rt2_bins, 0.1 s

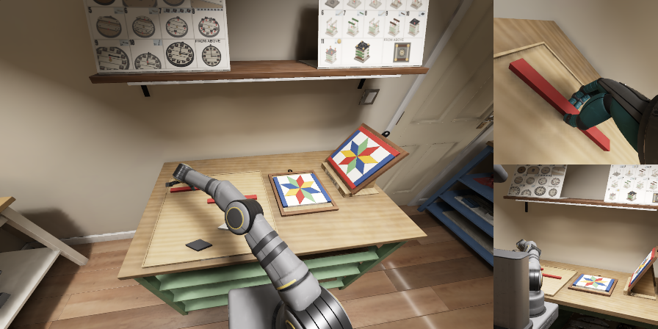R 621 341 26, -1 -1 -100, 100 -2 -1, 17, tips 12 24 104, 20 54 105, 6 55 105. Base. Camera 25 149 645, 76 -10 -64, -12 -99 0

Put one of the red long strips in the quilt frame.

0 129 128 134 128 128 128 246 128 128 128 128 128 128 128 128 128 128 128 128
